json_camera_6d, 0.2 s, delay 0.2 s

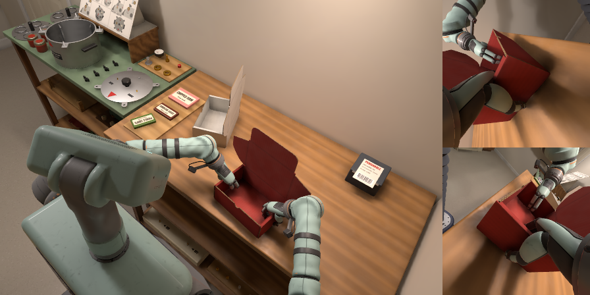R 172 250 1102, -3 68 74, -67 -56 49, 25, tips 13 25 103, 18 62 105, 3 63 105. L 31 143 1201, 16 49 86, -75 -51 43, 6, tips 11 -29 104, 18 -46 104, 3 -48 104. Base. Camera 1005, 4 -67 -75
{"right": {"position": [0.172, 0.250, 1.102], "rotation": [-0.741, 0.478, -0.472, -0.671, -0.560, 0.486], "gripper": 0.025, "thumb": [0.013, 0.025, 0.103], "index": [0.018, 0.062, 0.105], "middle": [0.003, 0.063, 0.105]}, "left": {"position": [0.031, 0.143, 1.201], "rotation": [-0.648, 0.705, -0.288, -0.745, -0.508, 0.431], "gripper": 0.006, "thumb": [0.011, -0.029, 0.104], "index": [0.018, -0.046, 0.104], "middle": [0.003, -0.048, 0.104]}, "base": [0.000, 0.000, 0.000]}

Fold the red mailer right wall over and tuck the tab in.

{"right": {"position": [0.177, 0.253, 1.099], "rotation": [-0.741, 0.472, -0.479, -0.672, -0.521, 0.527], "gripper": 0.008, "thumb": [0.013, 0.034, 0.101], "index": [0.017, 0.048, 0.102], "middle": [0.003, 0.057, 0.104]}, "left": {"position": [0.029, 0.145, 1.205], "rotation": [-0.650, 0.704, -0.287, -0.742, -0.504, 0.442], "gripper": 0.000, "thumb": [0.014, -0.039, 0.101], "index": [0.017, -0.044, 0.103], "middle": [0.003, -0.047, 0.104]}, "base": [0.000, 0.000, 0.000]}
